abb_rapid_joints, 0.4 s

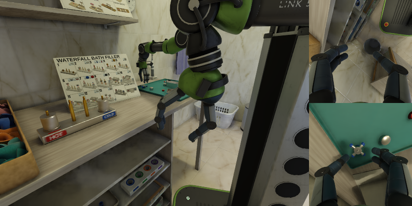R joints 35 18 70 -9 -53 -165, 521 -545 68, -5 5 -100, -68 73 7, 53, tips 0 -36 146, 12 34 147, -12 35 146. L joints 0 -44 136 0 -110 0, 210 219 133, 38 0 -93, -93 0 -38, 60, tips 0 39 145, 12 -38 146, -12 -38 146. Torso joints 768. Base. Camera 193 521 314, 21 -91 -36, -98 -22 -2
T_ROB_R: MoveAbsJ [35.0,18.1,70.1,-8.8,-53.4,-165.0], vmax, fine, tool0;
T_ROB_R: g_MoveTo 53.3;
T_ROB_R: Set_thumb [0.0,-36.0,145.7];
T_ROB_R: Set_index [11.5,34.2,146.7];
T_ROB_R: Set_middle [-11.5,34.6,146.5];
T_ROB_L: MoveAbsJ [0.1,-43.9,135.7,0.1,-109.7,-0.3], vmax, fine, tool0;
T_ROB_L: g_MoveTo 59.6;
T_ROB_L: Set_thumb [0.0,38.9,145.2];
T_ROB_L: Set_index [11.5,-37.8,146.5];
T_ROB_L: Set_middle [-11.5,-37.8,146.5];
Set_torso [767.5];
Set_base [0.0,0.0,0.0];

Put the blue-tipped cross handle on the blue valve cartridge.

T_ROB_R: MoveAbsJ [34.9,17.9,70.0,-9.0,-53.1,-164.8], vmax, fine, tool0;
T_ROB_R: g_MoveTo 53.4;
T_ROB_R: Set_index [11.5,34.5,146.8];
T_ROB_R: Set_middle [-11.5,34.9,146.5];
T_ROB_L: MoveAbsJ [0.0,-43.9,135.7,0.1,-109.7,-0.2], vmax, fine, tool0;
T_ROB_L: g_MoveTo 60.5;
T_ROB_L: Set_thumb [0.0,39.3,145.1];
T_ROB_L: Set_index [11.5,-38.6,146.5];
T_ROB_L: Set_middle [-11.5,-38.6,146.5];
